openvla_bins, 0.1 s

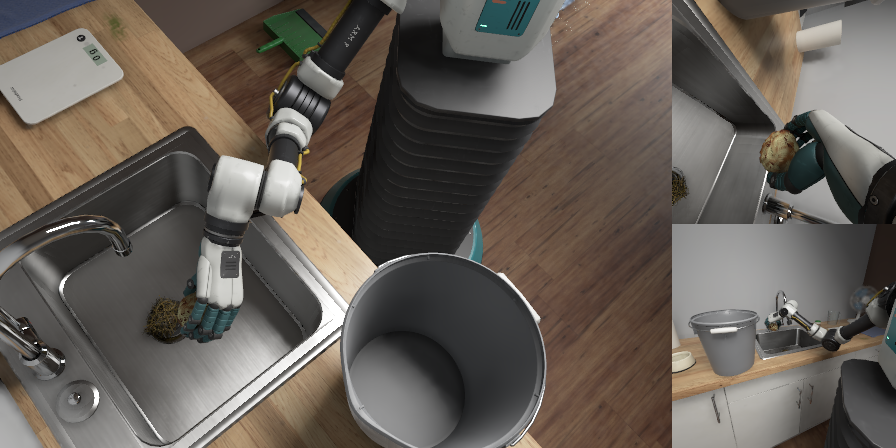R -217 138 960, -64 56 52, 41 82 -39, 58, tips 15 11 124, 21 85 126, 4 82 125, -12 79 122, -28 80 109. Camera 1956, 9 -45 -89

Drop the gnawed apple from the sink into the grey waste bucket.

139 126 113 125 127 125 114 128 128 128 128 128 128 128 128 128 128 128 128 128 128 128
